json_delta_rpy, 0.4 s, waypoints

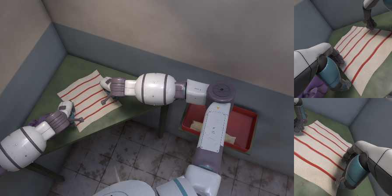R 756 -135 43, -3 -4 -100, 97 24 -4, 61, tips 21 17 153, 30 99 155, 6 99 155. L 706 97 41, -3 1 -100, -99 14 4, 62, tips 21 -17 153, 30 -99 155, 6 -99 155. Base. Camera 111 -87 1286, 40 -16 -90, -38 -92 0

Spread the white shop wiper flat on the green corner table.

{"right": {"position": {"x": 64.1, "y": 25.2, "z": -8.9}, "rotation": {"roll": 2.4, "pitch": -3.0, "yaw": 4.4}, "grip": 0.52, "thumb": {"thumb_x": 0.1, "thumb_y": -0.3, "thumb_z": 0.0}, "index": {"index_x": 0.0, "index_y": -0.2, "index_z": -0.7}, "middle": {"middle_x": 0.0, "middle_y": 0.1, "middle_z": 0.0}}, "left": {"position": {"x": 64.0, "y": -13.2, "z": -7.4}, "rotation": {"roll": -0.8, "pitch": -2.9, "yaw": 16.7}, "thumb": {"thumb_x": 0.1, "thumb_y": 0.3, "thumb_z": 0.0}, "index": {"index_x": 0.0, "index_y": -0.2, "index_z": 0.0}, "middle": {"middle_x": 0.0, "middle_y": -0.1, "middle_z": 0.0}}, "base": {"forward": -0.1, "left": 0.1, "turn_left": 0.0}}
